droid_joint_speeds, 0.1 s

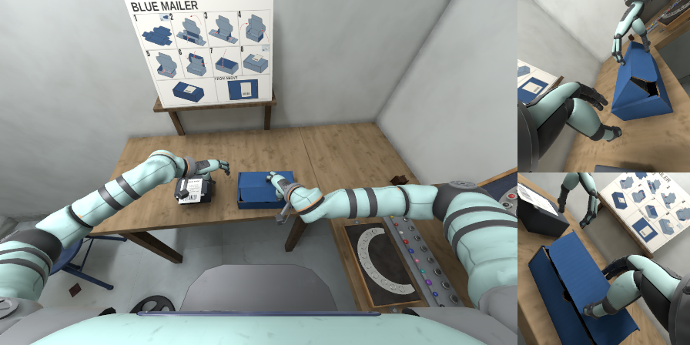R joints 50 46 -83 119 13 -68 103, 414 -50 111, 29 15 -94, 84 43 33, 61, tips 12 2 105, 18 76 105, 3 76 105. L joints 27 50 -39 106 80 -47 -5, 451 136 131, 15 -22 -96, -54 80 -26, 44, tips 13 -11 104, 18 -68 105, 3 -68 106. Torso joints 358. Base. Head 0 52. Camera 82 1 660, 59 0 -81, 0 -100 0

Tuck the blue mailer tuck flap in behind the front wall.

[0.00, -0.01, 0.00, -0.07, -0.03, 0.07, -0.02, 0.26, 0.005, 0.011, -0.002, 0.000, 0.000, 0.000, 0.000, 0.000, 0.000, 0.00, 0.00, 0.00, 0.01, -0.01, 0.00, 0.01, 0.46, 0.000, 0.000, 0.000, 0.000, 0.000, 0.000, 0.000, 0.000, 0.000, 0.000, 0.000, 0.000, 0.00, 0.00, 0.00]
